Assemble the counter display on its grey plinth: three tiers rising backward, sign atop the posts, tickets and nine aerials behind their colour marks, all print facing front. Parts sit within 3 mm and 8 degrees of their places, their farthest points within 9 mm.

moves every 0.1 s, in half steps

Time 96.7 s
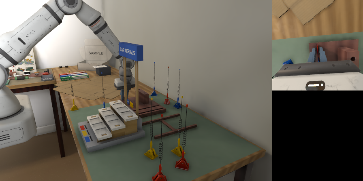C519 R483603506490597522590499543013e433479461

R500500500500500500487
hold
hold
hold
hold
hold
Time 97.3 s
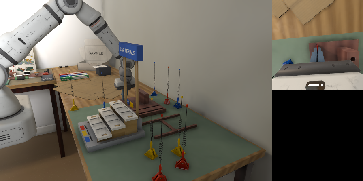C519 R483603506490597522590499543002e433479461

R500482500
R496466499
R478446495
R454438492
R430432490
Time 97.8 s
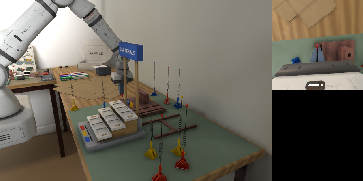C519 R479594505490597522590499543002e427472459

R410434486
R400438483
R397442482
R400448479
R405454476
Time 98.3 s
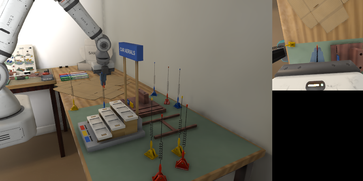C519 R453578500491597522590499543002e407456451

R418464468
R431472459
R446482447
R455490435
R467500425
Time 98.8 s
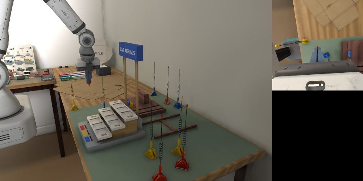C519 R438572488490597522590499543002e392447441

R480506416
R494516408
R504522403
R514530397
R521536393
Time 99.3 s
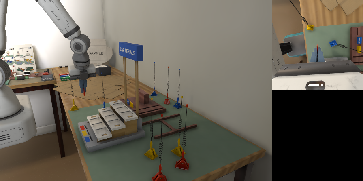C519 R438577464490597523590499543002e391446433

R524542390
R526544391
R526550393
R526556399
R522558417
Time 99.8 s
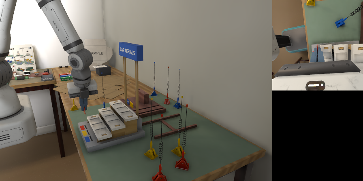C519 R444590438490597523590500543002e404450425

R518558436
R510548461
R506538481
R502520494
hold
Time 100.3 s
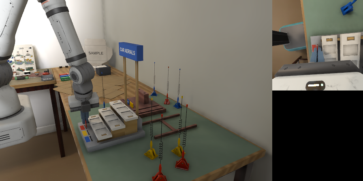C519 R446599431490597522590500543002e416456420

hold
hold
R500500500
R500504500
R500508500
R500510500
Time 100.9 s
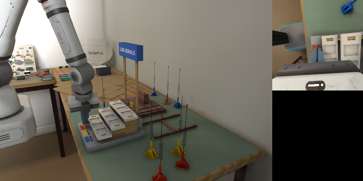C519 R446600431490597522590500543002e417457420

R500510500
R500510500
R500510500
R500512500
R500510500
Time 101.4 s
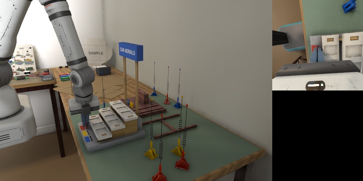C519 R446602431490597522590500543002e420458420

R500510500
R500508500
R500500500
hold
hold
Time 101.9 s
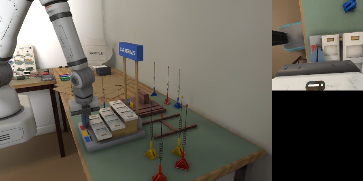C519 R446603431490597522590500543002e420459420

hold
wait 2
R500500500500500500510
R500500500500500500508
hold
hold
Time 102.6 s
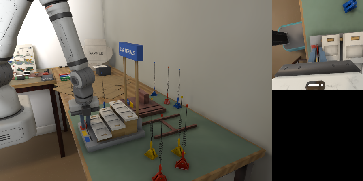C519 R446603431490597522590500543009e420459420

hold
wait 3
R500484500
R500466500
R499450504
R498444514
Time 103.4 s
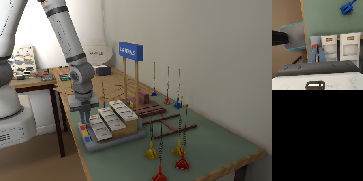C519 R446597431490597522590500543009e415455420

R498440539
R498438565
R499440584
R498442594
R497446602
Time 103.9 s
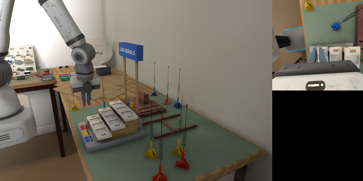C519 R445584444490597522590500543009e400448427

R496450606
R498454606
R498454606
R502456606
R507460603
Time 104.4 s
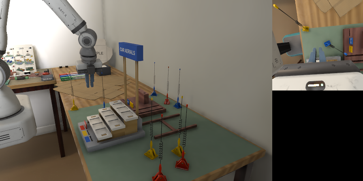C519 R445570473490597521590500543009e392446435

R517468598
R524476589
R535486576
R545494563
R556504547
